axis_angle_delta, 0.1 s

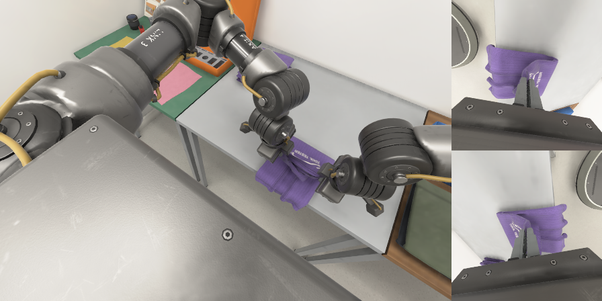R 456 -56 113, 39 12 -92, -92 6 -38, 4. L 464 92 113, 37 -16 -91, 92 -5 39, 4. Base. Camera 105 41 646, 42 31 -86, 59 -81 0

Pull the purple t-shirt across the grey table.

right position: -2.1 0.4 -2.5; rotation: -0.04 -1.00 0.00 3.2; gripper: 0.0
left position: -2.0 0.4 -2.5; rotation: -0.04 -1.00 0.00 3.2; gripper: 0.0
base: 0.0 0.0 0.0
